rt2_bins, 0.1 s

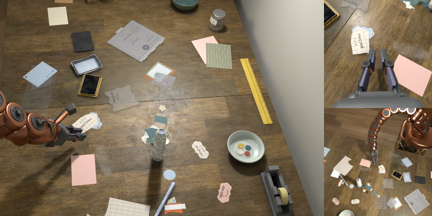R 513 -351 51, 60 34 -72, 51 -86 2, 12. Camera 553 -1121 1234, 16 58 -80, 98 -15 9

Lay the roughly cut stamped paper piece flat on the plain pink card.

0 128 130 127 129 127 143 223
